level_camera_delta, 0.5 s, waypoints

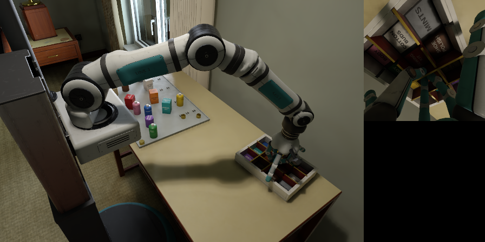R 382 750 649, -4 100 4, -63 -6 78, 5, tips 0 -5 146, 117 -38 125, 6 11 146, -7 11 146, -118 -38 124. Base. Camera 799, 0 64 77, 100 0 0

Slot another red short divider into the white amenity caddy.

R499503499500500500502t500499500i500500501m500501500r500501500l501500501 B500500500
